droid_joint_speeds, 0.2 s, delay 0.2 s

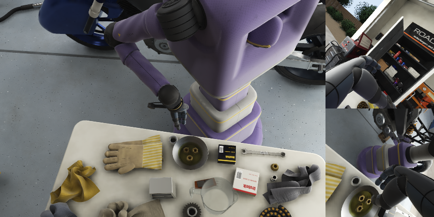R joints -55 22 13 137 35 -72 -128, 121 -338 136, 51 -26 -82, -47 71 -52, 24, tips 16 21 106, 26 60 106, 7 60 106. L joints 10 34 -25 137 35 -33 93, 396 70 473, 12 -99 -5, -99 -11 -3, 83, tips 17 11 104, 26 -92 107, 7 -92 107. Torso joints 477. Camera 569 -589 1263, -43 18 -88, 55 83 -10

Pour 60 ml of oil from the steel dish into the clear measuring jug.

[0.09, -0.27, -0.49, -0.31, -1.10, 0.25, -0.14, 0.71, 0.000, 0.000, 0.000, 0.000, 0.000, 0.000, 0.000, 0.000, 0.000, 0.01, 0.00, 0.01, 0.01, 0.00, -0.02, 0.01, 0.00, 0.000, 0.000, 0.000, 0.000, 0.000, 0.000, 0.000, 0.000, 0.000, -0.006]
